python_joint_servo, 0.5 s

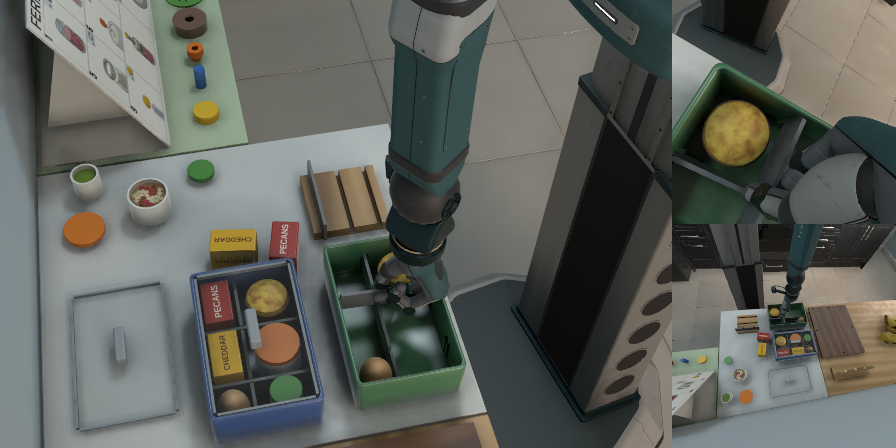R joints -27 70 111 -3 -128, 414 137 58, 57 -25 -78, -70 35 -62, 0, tips 37 46 121, 21 43 119, 6 38 69. Torso joints 942. Camera 725 746 1076, -24 -57 -78, -93 38 0
arm.servo_j([-0.463, 1.219, 1.944, -0.056, -2.237])
arm.gripper.move(0.000)
arm.move_thumb(0.037, 0.046, 0.121)
arm.move_index(0.021, 0.043, 0.119)
arm.move_middle(0.006, 0.038, 0.069)
torso.move(0.942)

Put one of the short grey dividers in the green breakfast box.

arm.servo_j([-0.455, 1.244, 1.924, -0.061, -2.244])
arm.move_thumb(0.031, 0.049, 0.121)
arm.move_index(0.021, 0.046, 0.121)
arm.move_middle(0.006, 0.038, 0.068)
